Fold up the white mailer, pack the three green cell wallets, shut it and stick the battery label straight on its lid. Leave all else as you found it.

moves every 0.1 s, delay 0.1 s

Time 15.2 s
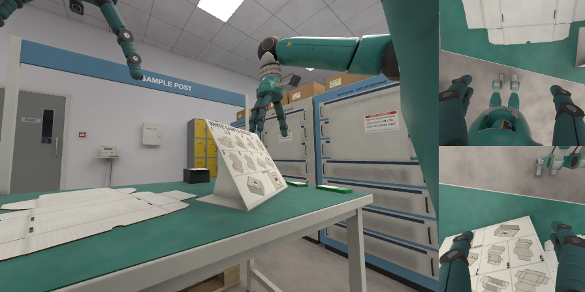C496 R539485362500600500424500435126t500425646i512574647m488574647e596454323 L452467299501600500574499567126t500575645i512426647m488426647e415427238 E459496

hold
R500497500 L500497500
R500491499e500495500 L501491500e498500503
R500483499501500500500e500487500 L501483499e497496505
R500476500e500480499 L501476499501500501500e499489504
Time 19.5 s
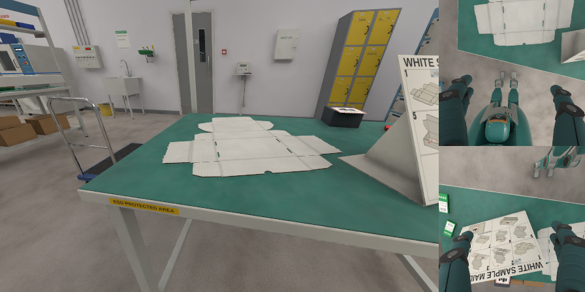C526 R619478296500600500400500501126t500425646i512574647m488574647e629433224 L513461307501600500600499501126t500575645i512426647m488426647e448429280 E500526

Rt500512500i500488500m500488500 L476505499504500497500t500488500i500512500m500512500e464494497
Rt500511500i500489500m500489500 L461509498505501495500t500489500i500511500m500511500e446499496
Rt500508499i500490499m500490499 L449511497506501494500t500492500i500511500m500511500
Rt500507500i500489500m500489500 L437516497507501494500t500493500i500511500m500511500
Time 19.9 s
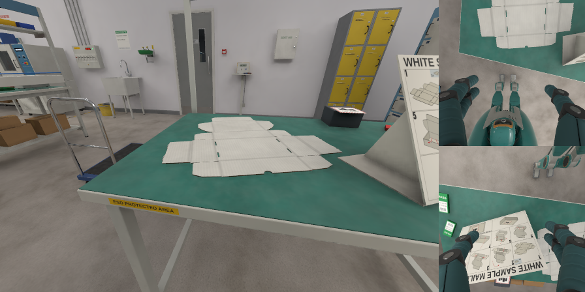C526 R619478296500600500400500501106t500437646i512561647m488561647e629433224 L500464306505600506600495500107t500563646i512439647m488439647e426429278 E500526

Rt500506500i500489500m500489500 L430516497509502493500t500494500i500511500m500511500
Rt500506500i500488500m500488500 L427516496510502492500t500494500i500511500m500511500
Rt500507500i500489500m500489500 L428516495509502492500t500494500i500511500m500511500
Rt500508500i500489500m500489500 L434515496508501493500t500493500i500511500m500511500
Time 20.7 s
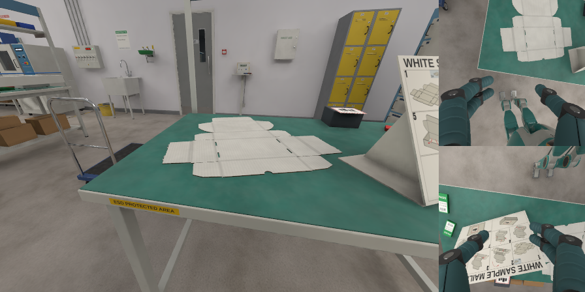C526 R619478296500600500400500501062t500455646i512534647m488534647e629433224 L449476304525592530597476493064t500546646i512465647m488465647e375444245 E500526

Rt500511500i500494500m500494500 L495502500500500500500t500491500i500506500m500506500
Rt500512500i500496500m500496500 Lt500489500i500504500m500504500
Rt500505500i500499500m500499500 Lt500488500
Rt500509498i500491498m500491498 Lt500492498i500508498m500508498
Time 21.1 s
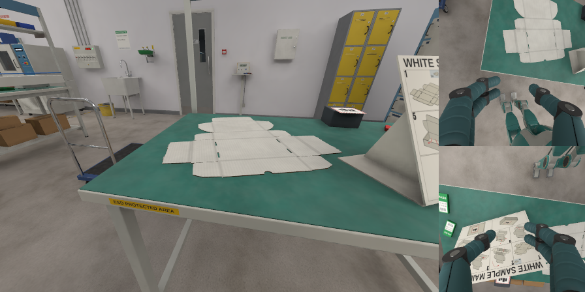C526 R619478296500600500400500501042t500468646i512527647m488527647e629433224 L446477304525592530597476493044t500534646i512473647m488473647e374444244 E500526

Rt500505500i500499500m500499500 Lt500496500i500501500m500501500
R500500500500499500500t500510497i500493498m500493498 Lt500498500
R501500500t500501501i500502501m500502501
R501500500501498501500
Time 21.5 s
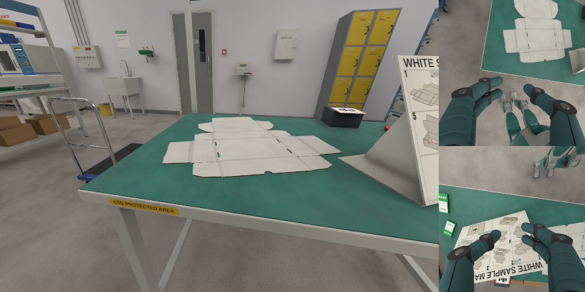C526 R619478296500600500400500500029t500476644i512522646m488522646e629433224 L446477304525592530597476493035t500528646i512476647m488476647e374444244 E500526

R501499500501497501500t500497501 Li500499500m500499500
R502499499502496500500i500502500m500502500
R502500499502495500500e501500495
R502500499502494501500
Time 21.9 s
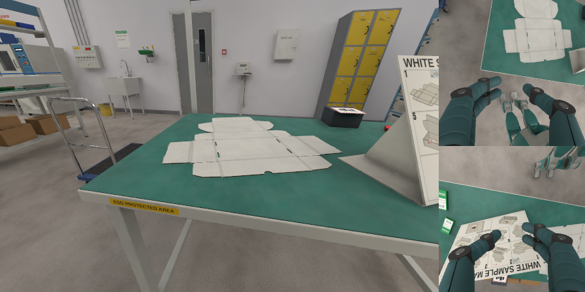C526 R620478296500600503400500495035t500473645i512525647m488525647e630434222 L446477304525592530597476493036t500527646i512475647m488475647e374444244 E500526

R502499500502493501500
R503500499502492500500e503502494
R502501499503491500500
R502501500503491501500e502501494 L500500500
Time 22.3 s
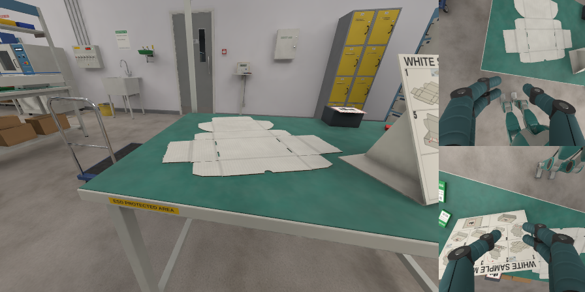C526 R620478296498600506401499484035t500473645i512526647m488526647e631435220 L446476304525592530597476493036t500527646i512475647m488474647e374444244 E500526

R502503500503490501500
R501502501503489501500e503504495
R500503500503488501500e503503495
R499503501504487501500
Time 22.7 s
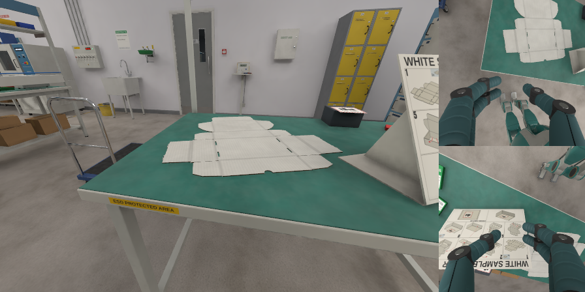C526 R621479296495599510405499469035t500473645i512526647m488526647e633436218 L446476304525592530597476493036t500527646i512474647m488474647e374444244 E500526

R498504502504486501500e504506496
R497505503504485501500e503504496
R495504503505484501500e503507497
R494506504505483502500e504509499
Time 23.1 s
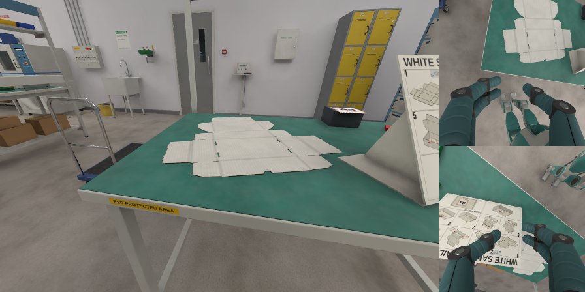C526 R619481297491599515414500449035t500473645i512526647m488526647e635440216 L446477304525592530597476493036t500527646i512474647m488474647e374444244 E500526

R492506506505483501500e504509501
R490506506505482501500e504508502
R488505506505481501500e503508503
R486505507506480501500e503508504
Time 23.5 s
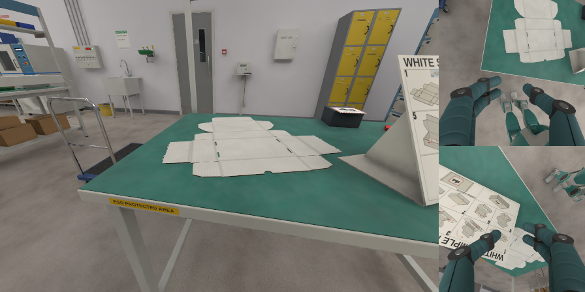C526 R615483300485597519431503428035t500473645i512526647m488526647e636443217 L446476304525592530597476493036t500527646i512474647m488474647e374444244 E500526

R483506509506479500500e504509507
R481504509507478500500e502506507
R477504510508475500500e502507509
R476503510508476499500e501506510
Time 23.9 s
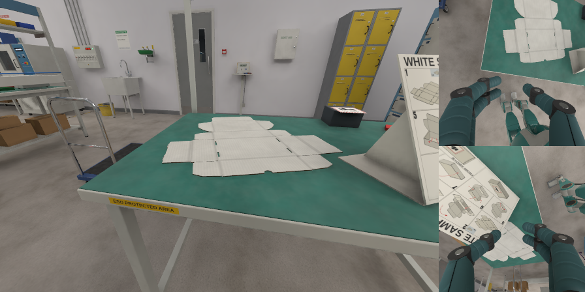C526 R607485304478595522457511410035t500473645i512526647m488526647e637446220 L446476304525592530597476493036t500527646i512474647m488474647e374444244 E500526

R476503509507477499500e500504510
R475502508507477498500e499502510
R474500508508476498500e498500511
R473499507508476498500e498500511
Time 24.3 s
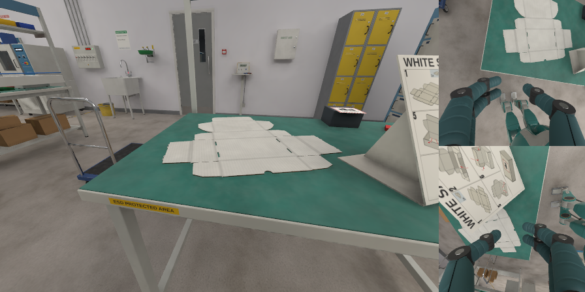C526 R596486307472593524491522403035t500473645i512526647m488526647e637447225 L446476304525592530597476493036t500527646i512474647m488474647e374444244 E500526

R472498506508477497500e497499512
R473498505508477496500e496497512
R473498504508476496500e496495510
R473496503508477496500e495493510
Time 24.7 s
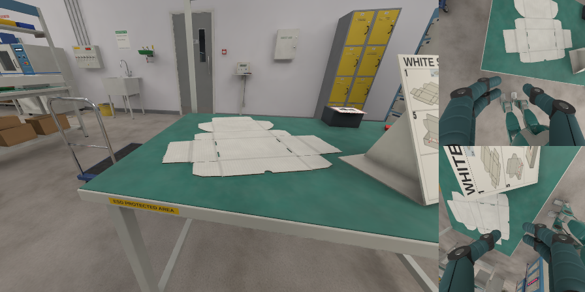C526 R584485310468592524526533409035t500473645i512526647m488526647e635446230 L446476304525592530597476493036t500527646i512474647m488474647e374444244 E500526

R474496502508478496500e495493510
R475496501508478495500e495493509
R476494500508479495500e494490508
R477496498508479495500e494489506
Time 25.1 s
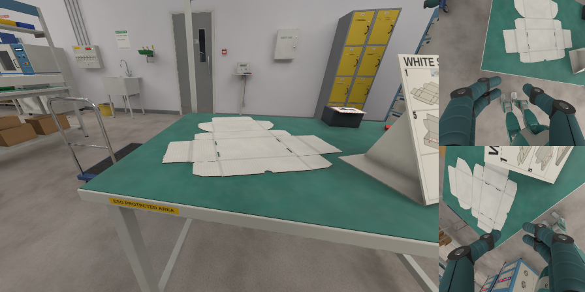C526 R573483310467591525557540428035t500473645i512526647m488526647e633443235 L446476304525592530597476493036t500527646i512474647m488474647e374444244 E500526

R479495498508480495500e494489505
R481495497507481494500e493488506
R483496497507482494500e493488505
R485495497507483494500e495489502
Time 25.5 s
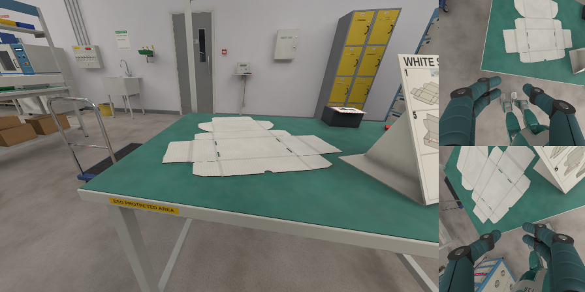C526 R564481309467591525578541453035t500473645i512526647m488526647e630437237 L446476304525592530597476493036t500527646i512474647m488474647e374444244 E500526

R487496496506485494500e494488502
R488495496506486494500e494488501
R489496496506486495500e494488500
R491497496505487495500e495490500
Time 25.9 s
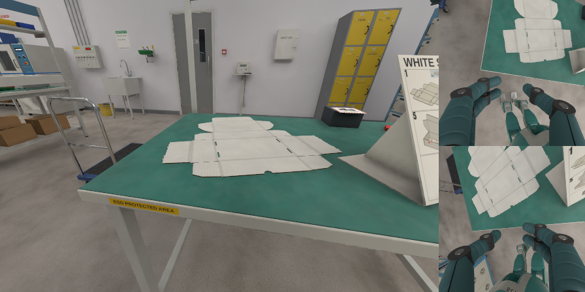C526 R559479308470592526590537476035t500473645i512526647m488526647e627433237 L446476304525592530597476493036t500527646i512474647m488474647e374444244 E500526

R492495497505489495500e495489499
R493497497504490495500e495490499
R495497497504491496500e496492498
R496498497503492496500e497493498
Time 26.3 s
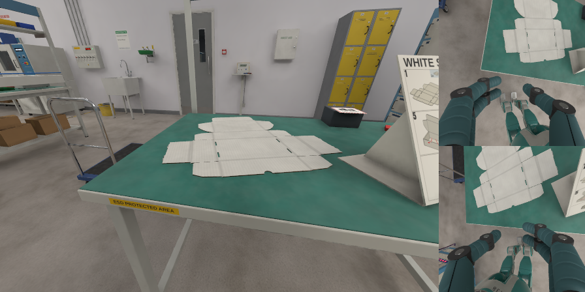C526 R555478306472592528595531494035t500473645i512526647m488526647e625428237 L446476304525592530597476493036t500527646i512474647m488474647e374444244 E500526

R496497497503493497500e497493498
R497498497503494497500e497494498
R498498498502495498500
R499499499501496498500
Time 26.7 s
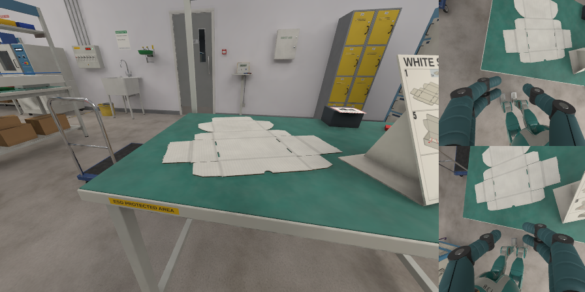C526 R554477305473592530596526505035t500473645i512526647m488526647e624426236 L446476304525592530597476493036t500527646i512474647m488474647e374444244 E500526

R499499499501497498500
Re499496498
hold
hold
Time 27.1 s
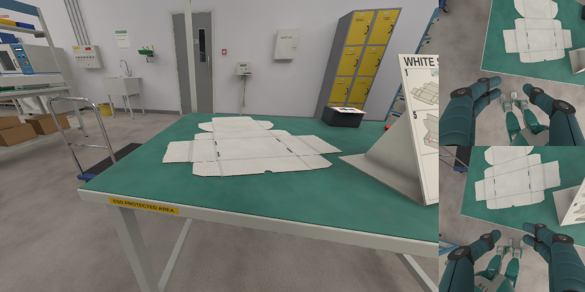C526 R554477305474592530597524509035t500473645i512526647m488526647e624425236 L446476304525592530597476493036t500527646i512474647m488474647e374444244 E500526

R500501500500500500500
hold
hold
B501498501
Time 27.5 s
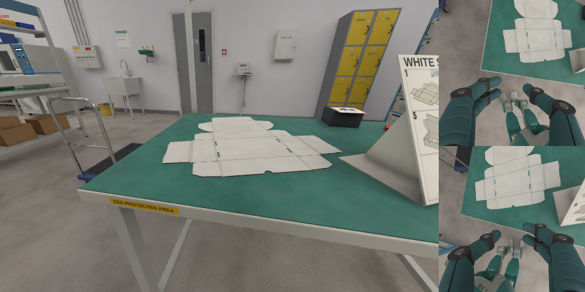C526 R554477305474592530597524509035t500473645i512526647m488526647e624425236 L446476304525592530597476493036t500527646i512474647m488474647e374444244 E500526

B504494502
B509488504
B513482506
B517477508
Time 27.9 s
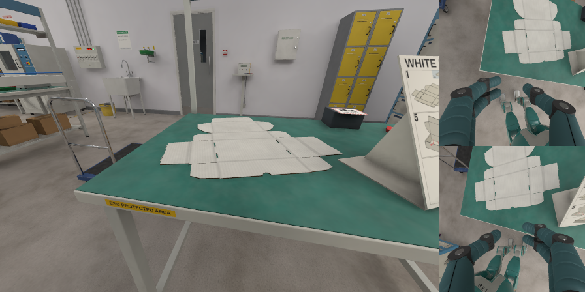C526 R554477305474592530597524509035t500473645i512526647m488526647e624425236 L446476304525592530597476493036t500527646i512474647m488474647e374444244 E500526

B520473509
R501500501 B523470510
B524467512
B526465513
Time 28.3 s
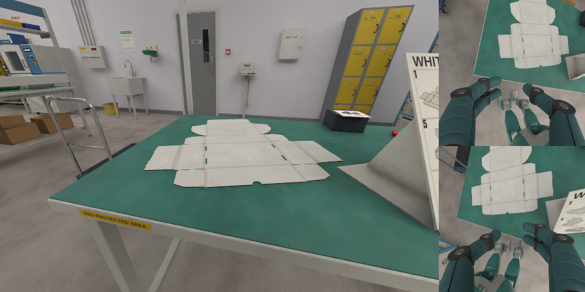C526 R554477305474592530597524509035t500473645i512526647m488526647e624425236 L446476304525592530597476493036t500527646i512474647m488474647e374444244 E500526

B526464512
B526464512
B526465512
B525467512
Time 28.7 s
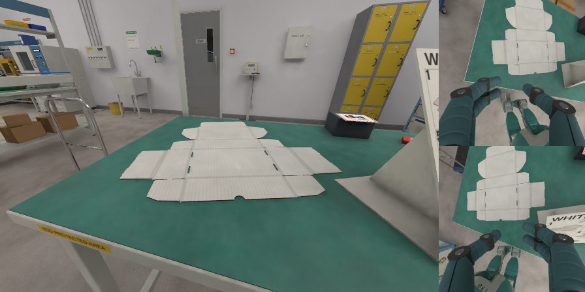C526 R554477305474592530597524509035t500473645i512526647m488526647e624425236 L446476304525592530597476493036t500527646i512474647m488474647e374444244 E500526

B522470511
B519474509
B516478507
B513483506
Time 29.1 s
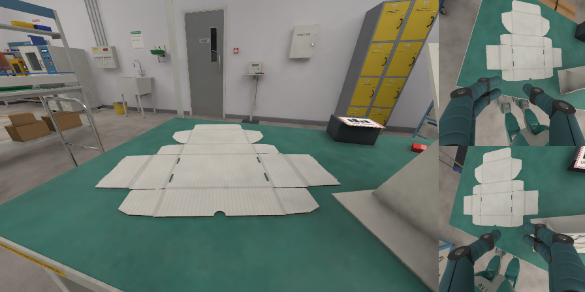C526 R554477305474592530597525509035t500473645i512526647m488526647e624425236 L446476304525592530597476493036t500527646i512474647m488474647e373444244 E500526

B509488505
B505493502
hold
hold
